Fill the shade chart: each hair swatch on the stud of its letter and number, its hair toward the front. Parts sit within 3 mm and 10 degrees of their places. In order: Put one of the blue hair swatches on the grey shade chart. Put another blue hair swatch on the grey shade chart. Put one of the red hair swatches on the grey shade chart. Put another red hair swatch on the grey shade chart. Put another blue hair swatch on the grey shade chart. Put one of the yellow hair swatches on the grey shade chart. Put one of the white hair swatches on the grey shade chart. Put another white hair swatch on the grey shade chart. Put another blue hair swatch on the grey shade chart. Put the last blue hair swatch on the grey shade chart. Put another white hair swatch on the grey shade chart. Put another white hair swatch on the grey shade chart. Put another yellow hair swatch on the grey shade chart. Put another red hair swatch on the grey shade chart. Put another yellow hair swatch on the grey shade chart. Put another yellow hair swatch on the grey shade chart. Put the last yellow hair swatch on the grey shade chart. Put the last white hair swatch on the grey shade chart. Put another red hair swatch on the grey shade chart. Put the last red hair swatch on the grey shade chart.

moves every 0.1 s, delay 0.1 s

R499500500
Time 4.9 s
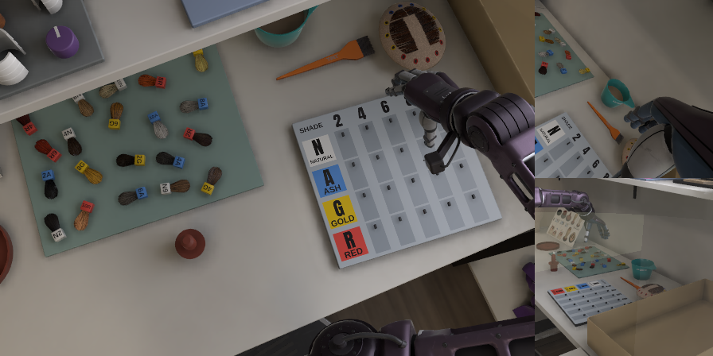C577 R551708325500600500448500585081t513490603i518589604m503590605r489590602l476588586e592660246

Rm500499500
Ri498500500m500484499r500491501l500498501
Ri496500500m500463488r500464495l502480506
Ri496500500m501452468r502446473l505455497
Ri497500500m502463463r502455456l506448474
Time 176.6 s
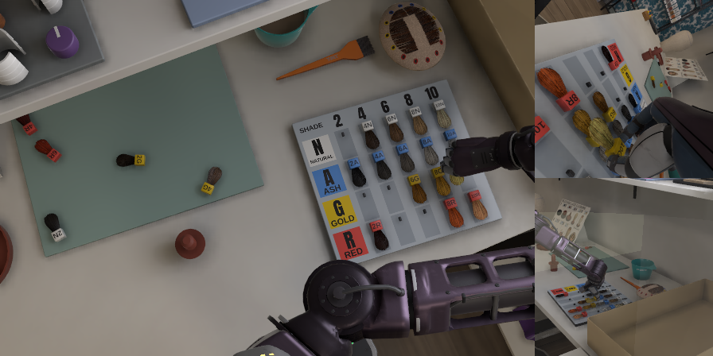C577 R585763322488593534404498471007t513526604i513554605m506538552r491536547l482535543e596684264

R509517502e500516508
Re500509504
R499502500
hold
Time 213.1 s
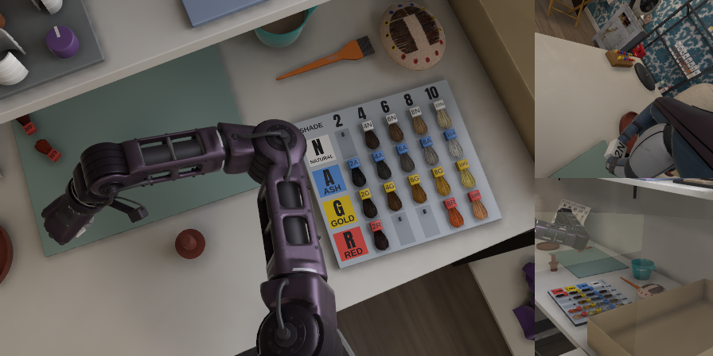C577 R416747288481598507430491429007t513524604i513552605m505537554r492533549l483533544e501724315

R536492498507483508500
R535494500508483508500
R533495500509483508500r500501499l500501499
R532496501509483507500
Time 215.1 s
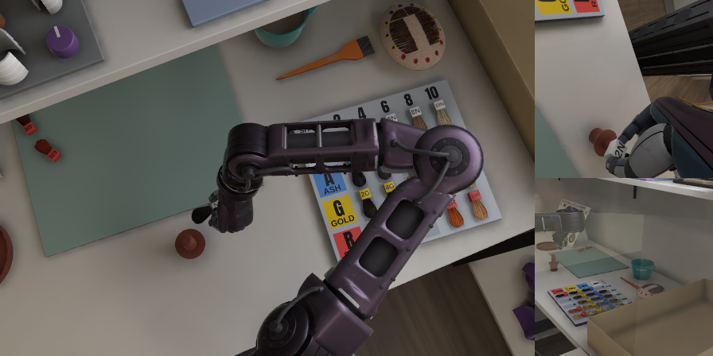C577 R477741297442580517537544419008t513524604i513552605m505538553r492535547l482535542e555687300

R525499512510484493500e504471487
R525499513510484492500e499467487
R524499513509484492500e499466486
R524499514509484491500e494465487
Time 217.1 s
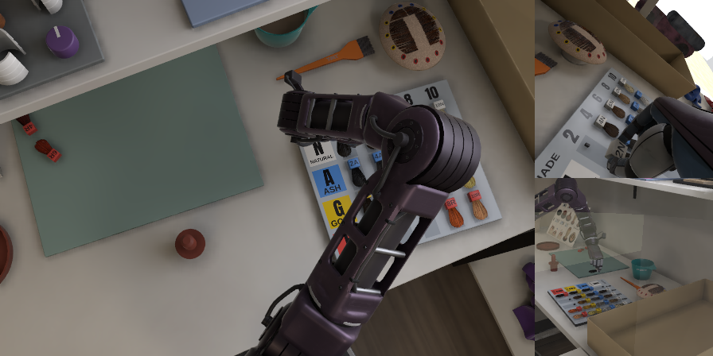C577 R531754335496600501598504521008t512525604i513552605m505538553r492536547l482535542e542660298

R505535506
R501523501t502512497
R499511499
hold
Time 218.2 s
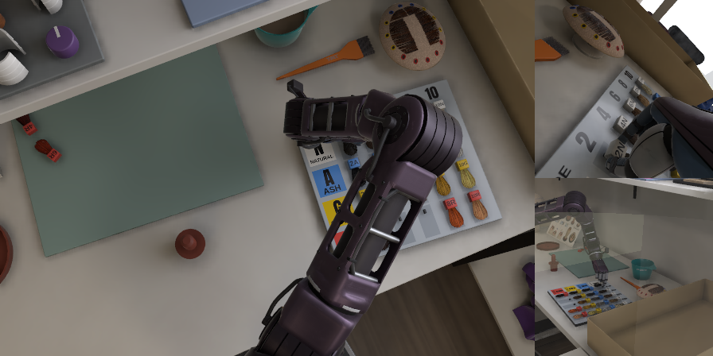C577 R534769339501600500597499526008t513524604i513552605m505538553r492536547l482535542e542673305

hold
R499501500500499500500
R499502500499499499500
R499503500498499499500
R499503500
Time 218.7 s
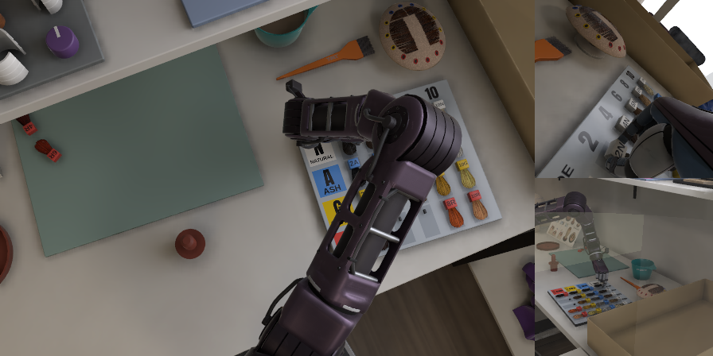C577 R534770339502600499596499527008t513524604i513552605m505538553r492536547l482535542e542674305

R499503499
R499503499
R499504499
R499505500
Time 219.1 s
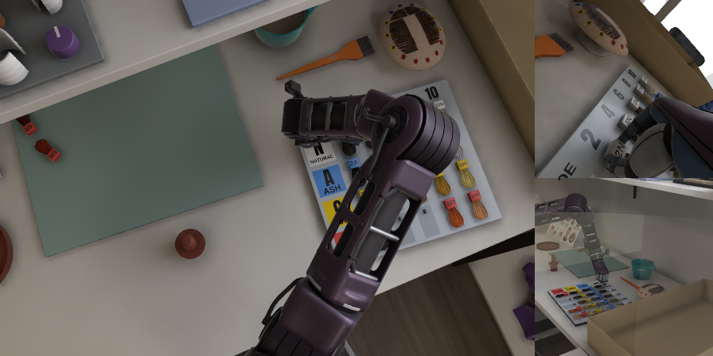C577 R534771339502600498596499527008t513524604i513552605m505538553r492536547l482535542e542675306

hold
hold
hold
hold
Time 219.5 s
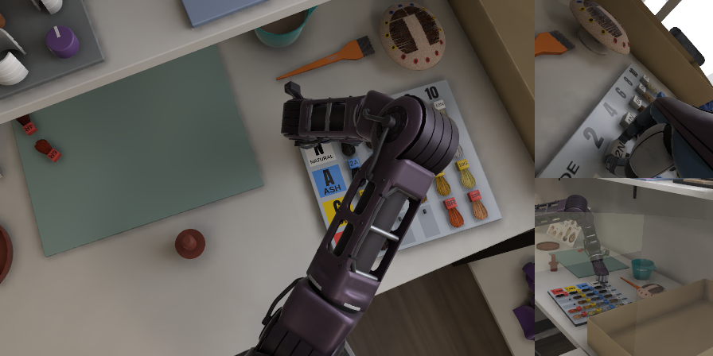C577 R534772339502600498596499527008t513524604i513552605m505538553r492536547l482535542e543677306

Rt501506498i501494498
R500499499t501500500i500499500
Rt500498500i500502500
Rt500496500i500504500
Rt500493500i500509500m500500502r500500501l500499501
R499497500t500493500m500497504r500498505l500499502
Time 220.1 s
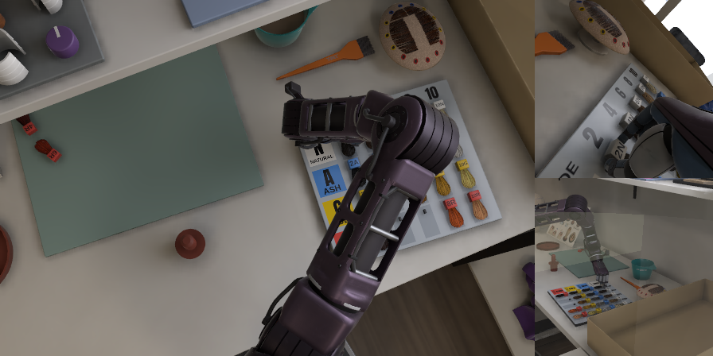C577 R534772339502600498596499527012t513521604i513555606m505538553r492536547l482535542e543676306

R499487499500499500500t500497500i500505500m500498506r500499504l500498505
R500475498500498500500m500499506r500499503l500499504
R504466496500494500500t500501500m500501505r500500502
R507463494500491500500m500501504l500500501
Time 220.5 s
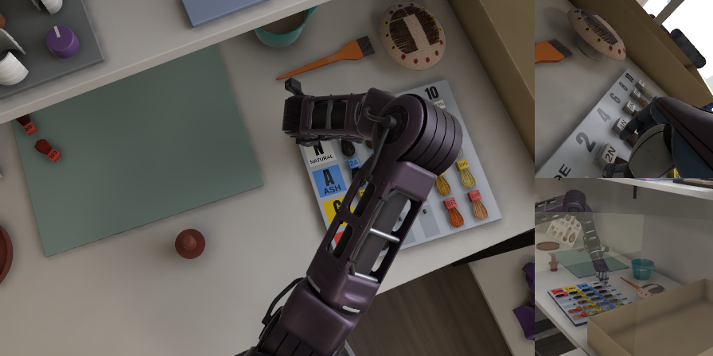C577 R534766339502600498596499529019t513517604i513561606m505536559r492534551l482533547e542672305

R503472495501492502500m500500502r500500502l500500501
R497484499503497504500m500500501
R491495506505503507500r500500502l501500501
R487499511506508510500l501500501
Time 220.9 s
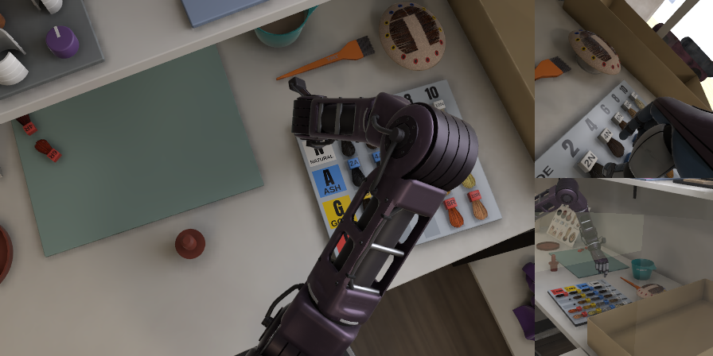C577 R535756338498600501593501537019t513517604i513561606m505536562r492534553l481533548e542660298

R485501514507512512500r500500502l501500501
R485501514508513513500l500500501
R485501514508514513500l500500501
R484500514507514513500l500500501
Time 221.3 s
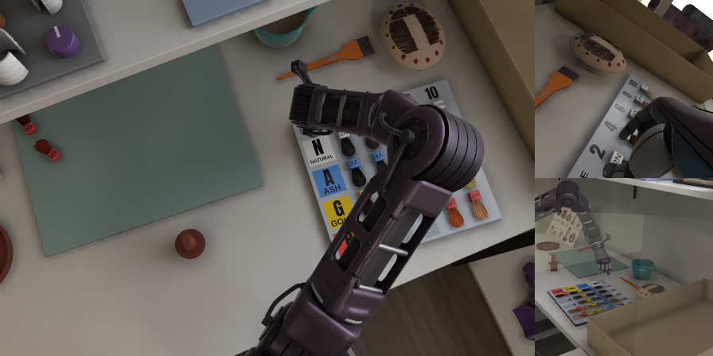C577 R528757344483598513596514522019t513517604i513561606m505536562r492534555l482533549e545662298

R484501514506514514500
R484501513506514514500
R483501513506514513500
R482501513505514513500
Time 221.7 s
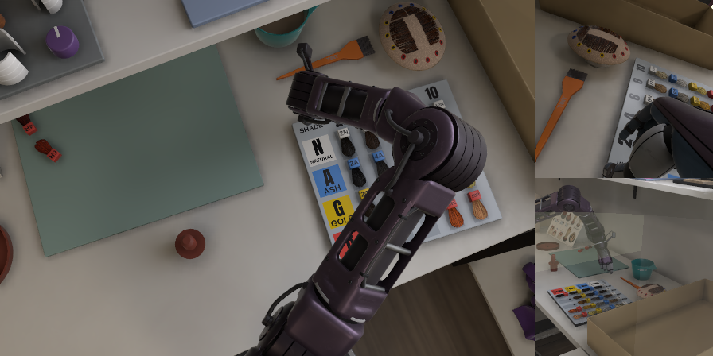C577 R522757350468591526595532505019t513517604i513561606m505536562r492534555l482533550e547667299

R481501513505514513500
R480501512504515514500
R479501512504515514500
R478502511503515514500
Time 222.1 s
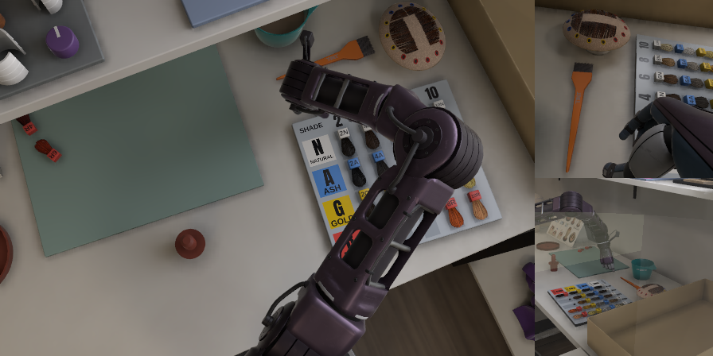C577 R514757356459582539586549488019t513517604i513561606m505536562r492534555l482533550e548672301

R477502511502515513500
R477501510502515513500
R476501510502515513500
R475501509501515514500
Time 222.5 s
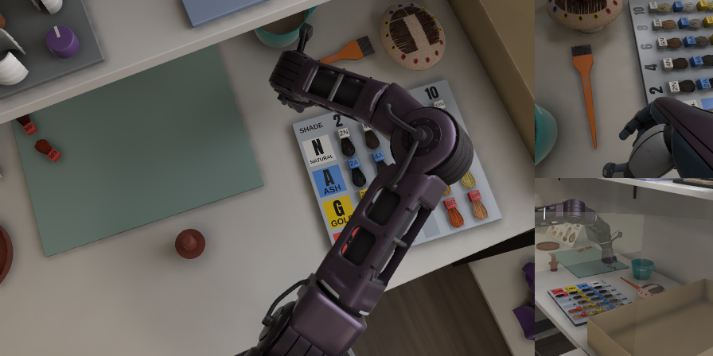C577 R505758361454573550572564473019t513517604i513561606m505536562r492534555l482533550e549679303

R474502508500515514500
R473501508500515514500
R472501508499515513500
R470501507498516513500
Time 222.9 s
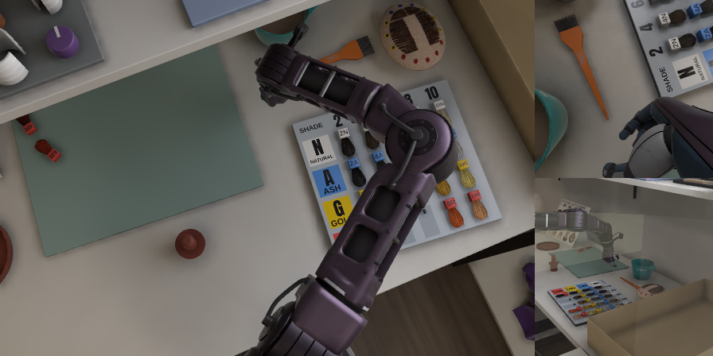C577 R494758365453564561551576460019t513517604i513561606m505536562r492534555l482533550e548689306

R469502506498516513500
R468501505498515514500
R467501504497515514500
R466501503496515513500
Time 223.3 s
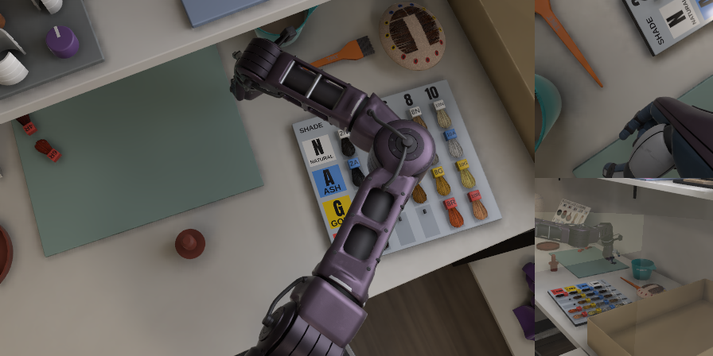C577 R482759368455558568526582448019t513517604i513561606m505536562r492534555l482533550e545707308

R464501502496515513500e477525506
R463500501495514513500e477514507
R462500499494514513500e477509507
R461500498494514513500e475512506
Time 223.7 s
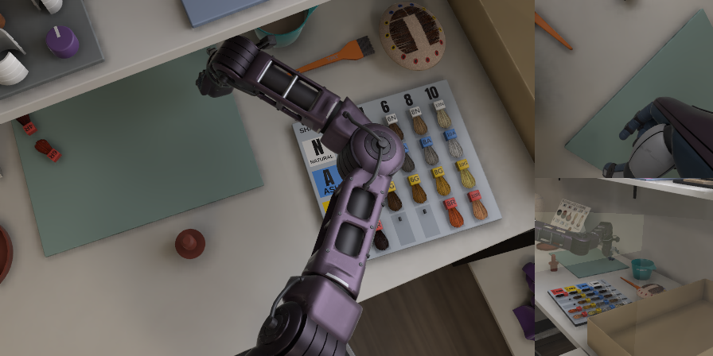C577 R468759370460555573499580440019t513517604i513561606m505536562r492534555l482533550e536718311

R459500497493514513500e473515504
R458500496492514513500
R457500494492513513500
R456500492491513512500
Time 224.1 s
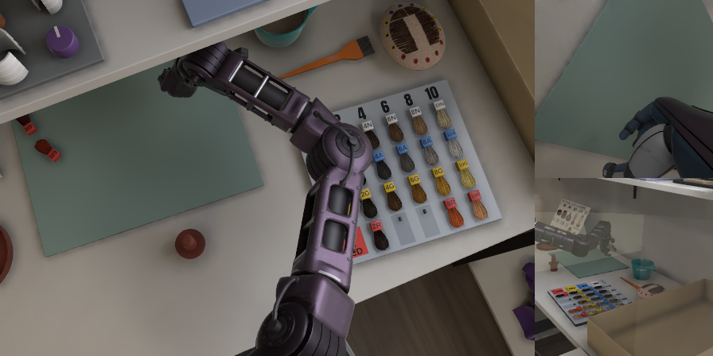C577 R451759369465556575473570434019t513517604i513561606m505536562r492534555l482533550e525724313

R456500491491513512500
R454500489490513512500
R453500487489512512500
R452499485488511512500
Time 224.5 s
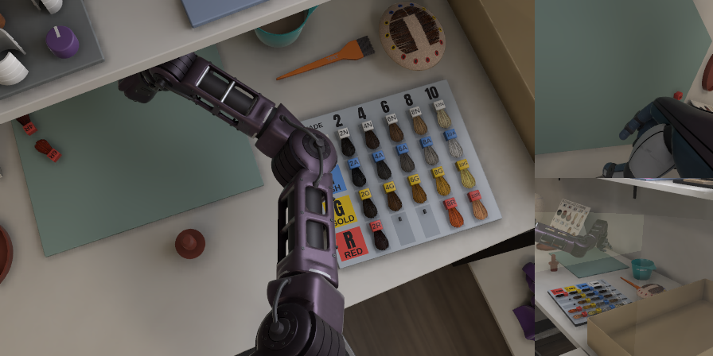C577 R433760365469561573450554433019t513517604i513561606m505536562r492534555l482533550e511729313

R451499483488511512500
R450499480488511511500
R450500477487511511500
R449499475486510510500
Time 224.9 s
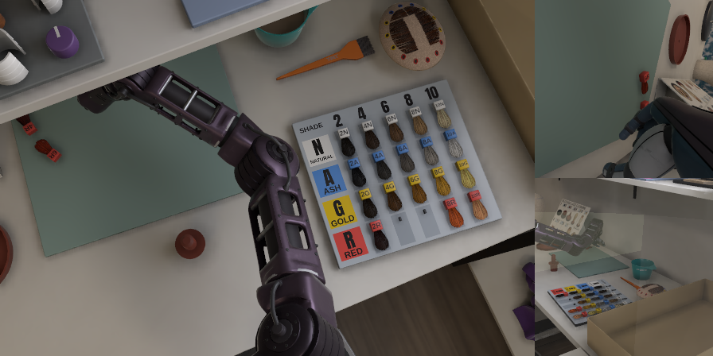C577 R413760358469569566432533434019t513517604i513561606m505536562r492534555l482533550e496733311

R450500474486509510500
R450502473487508509500
R451505474488508508500
R454508476489506507500
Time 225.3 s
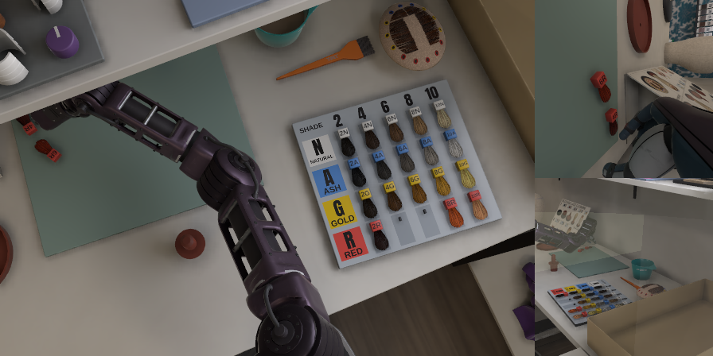C577 R392762348468577556421511439019t513517604i513561606m505536562r492534555l482533550e480734306

R465514482492504505500
R477517489496502503500
R489513495
hold
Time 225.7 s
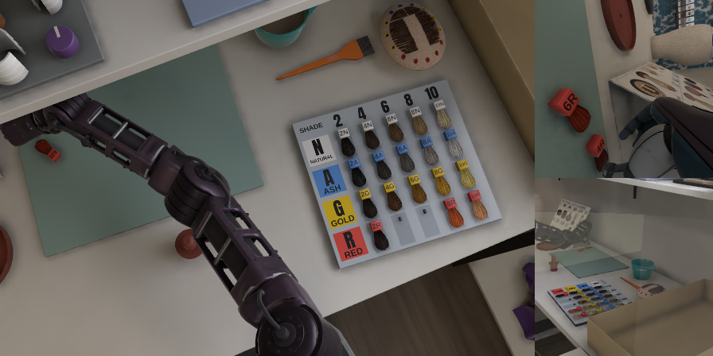C577 R379768342466580549418500443019t513517604i513561606m505536562r492534555l482533550e468733299

hold
R500499498500500500500
hold
hold
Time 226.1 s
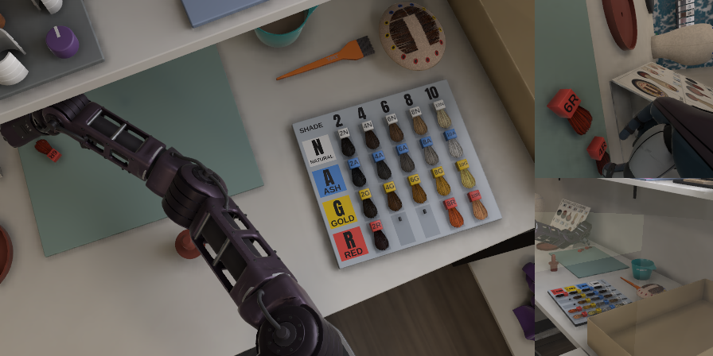C577 R379768342466580549418500443019t513517604i513561606m505536562r492534555l482533550e467733299

hold
hold
R502498499
hold
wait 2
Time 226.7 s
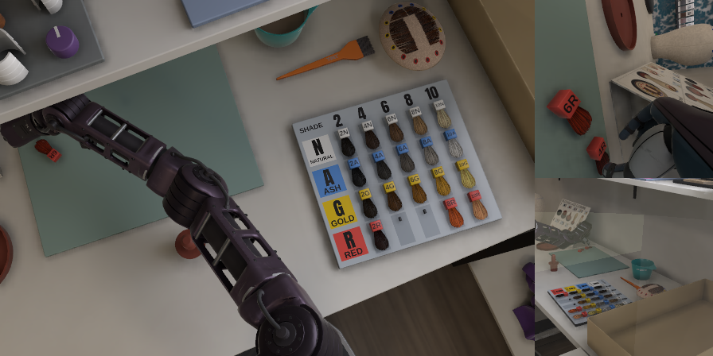C577 R379768342466580549418500443019t513517604i513561606m505536562r492534555l482533550e467733299

R500505499
R501511499
R501513499
R501512499t500505500i500494500
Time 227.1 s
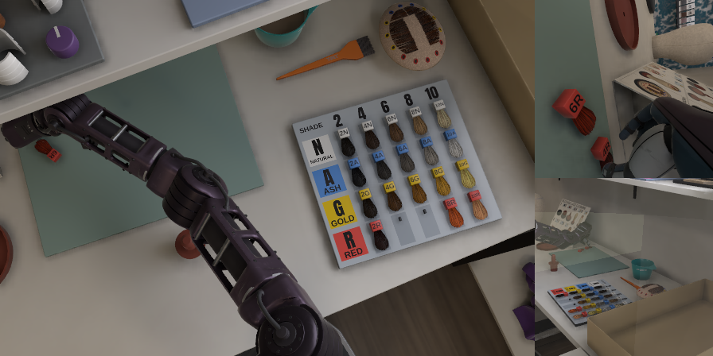C577 R379770342466580549418500443019t513517604i513561606m505536562r492534555l482533550e467734298

R500509499
R500506499i500494500
Rt500504500i500494500
R501500499t500504500i500494500
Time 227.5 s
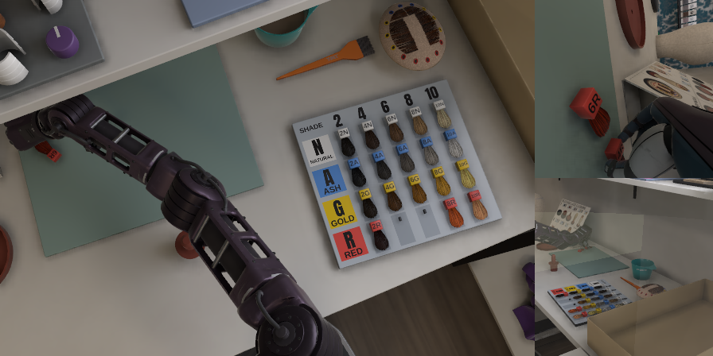C577 R379774342466580549418500443012t513522604i513556606m505536562r492534555l482533550e466734297

Ri500493500
Rt500501500i500496499
Rt500505498i501492497
Rt501510497i502489496m500500498r500500497l500500498
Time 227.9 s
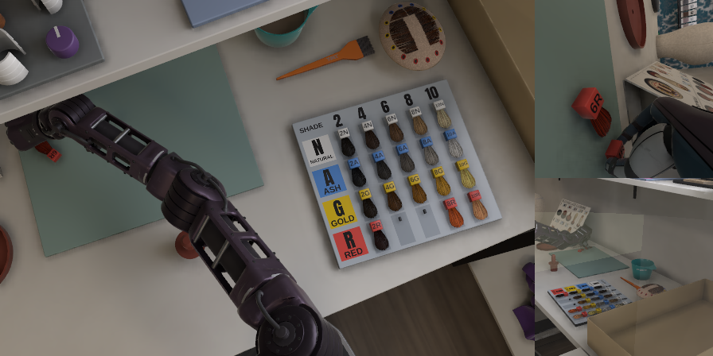C577 R379775342466580549418500443009t513523605i513553606m505536562r492534555l482533550e466734297

Rt501513496i502489496m500500497l501500498
R500494499t501514496i502489496
R501484499m500500497r500500498l501500498
R506476500501499500500t501513497m500500497r500500498
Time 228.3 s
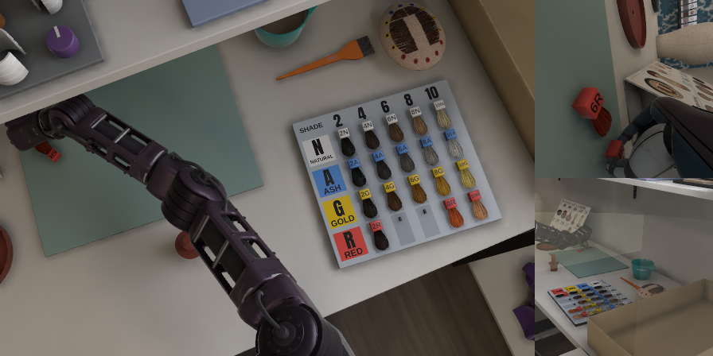C577 R379774342466580549418500443008t513523604i513551605m505536560r492534552l483533548e466734297

R515473502503499500500t501512497r500500498l500500498
R528477506504498498500
R540482512506497497500m500500497r500500498l500500498
R549489517509496495500
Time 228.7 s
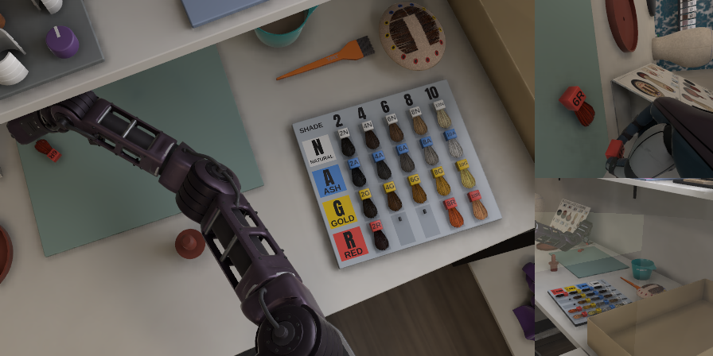C577 R385765343466579552419503442007t513524604i513551605m505536557r492534550l482533546e474735302

R553493519511494494500
R554497519511493493500m500501498r500501498l500501499
R555499519512493492500e543500509
R556500518512492491500
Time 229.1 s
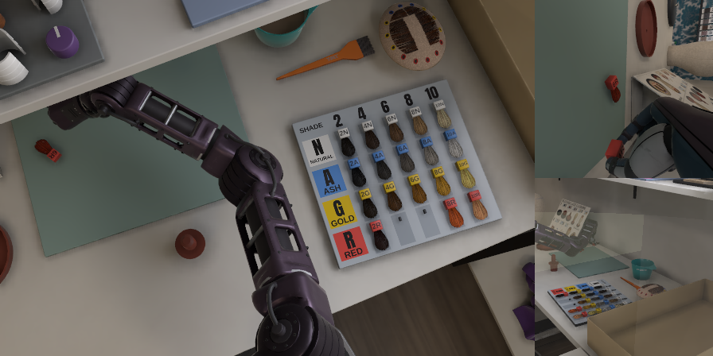C577 R406761351468573560424518437008t513524604i513551605m505537554r492534549l482533544e491736308

R557500516512491490500
R558500513511490490500
R558500510511489489500r499501499l500501499
R558500508511488489500
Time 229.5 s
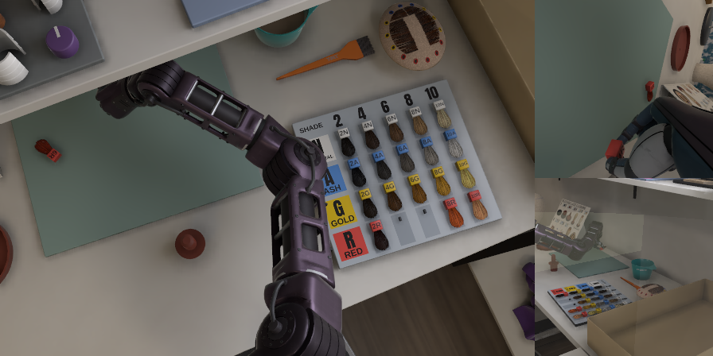C577 R429761358469567568435537433008t513524604i513551605m505537553r492535548l482534544e510734311

R558500506511487488500
R557500503510486488500
R556500501509486488500
R553500499508485488500
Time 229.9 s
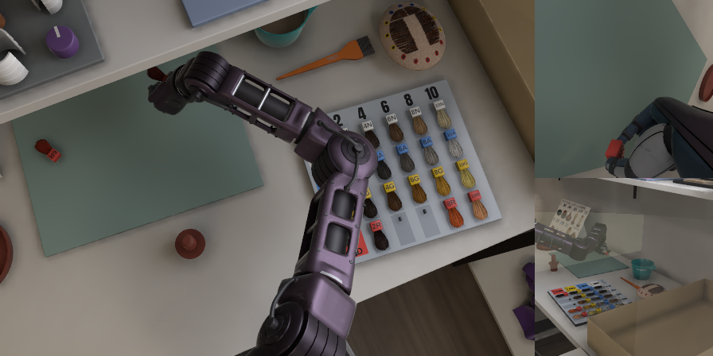C577 R452761360467561572455557431008t513524604i513551605m505537553r491536547l482535543e529726310

R551500497507485488500
R549500496506484488500
R547499494505484488500
R544499492504484488500
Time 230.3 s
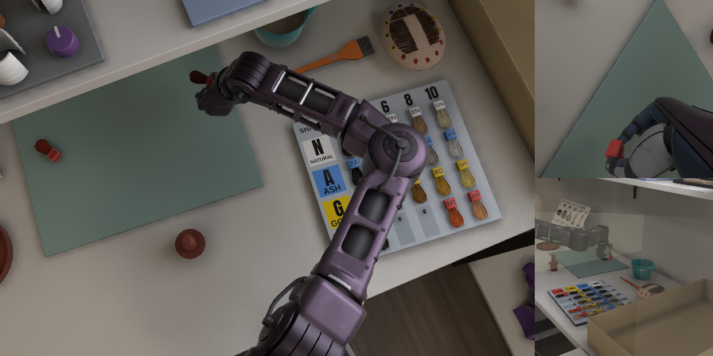C577 R473761360461559570480569431008t513524604i513551605m505537553r491536547l482535543e545708308

R542498491504484488500
R541498490503484488500
R540499489502483488500
R538499488501483489500
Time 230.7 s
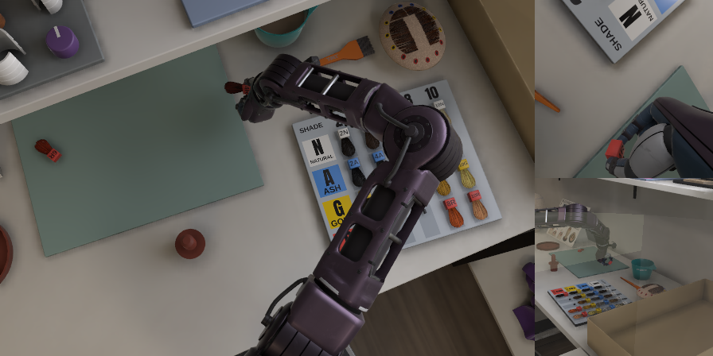C577 R490761356456562565507574434008t513524604i513551605m505537553r491536547l482535543e547682305

R536499487500483489500
R534499485500483489500
R532499485499483489500
R531499485498483489500
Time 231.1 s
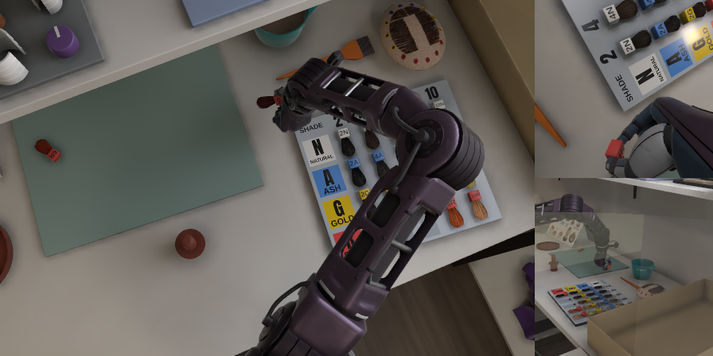C577 R505761351451569554534572439008t513524604i513551605m505537553r491536547l482535543e550673300

R530499484498483489500
R528499483497483489500
R526499482496483489500
R525499482495483489500
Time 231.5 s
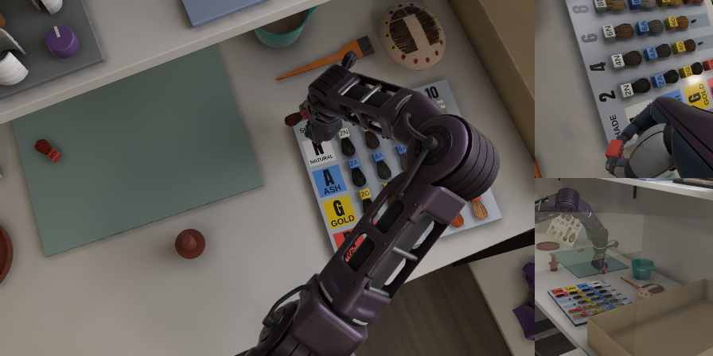C577 R517761344451577540558564449008t513524604i513551605m505537553r491536547l482535543e551668296

R524499482495483490500
R523499481494483490500
R522498481493483490500
R521499480493484490500
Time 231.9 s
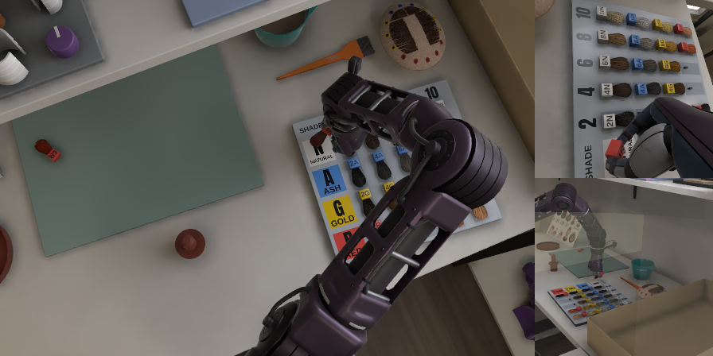C577 R528761336455586523577551461008t513524604i513551605m505537553r491536547l482535543e552664293

R520499481492484490500
R519499480491484490500
R518499480491484490500t502513497
R517499480491485491500
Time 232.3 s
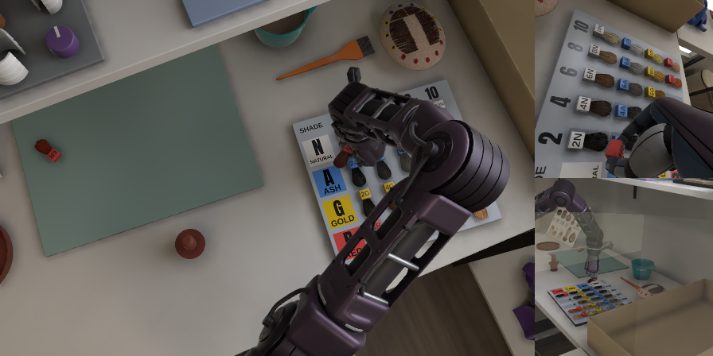C577 R536761328464593503590536476008t513524604i513551605m505537553r491536547l482535543e550661292

R516500479490485491500
R515500479489485491500
R514500479488486491500
R513499480488486491500
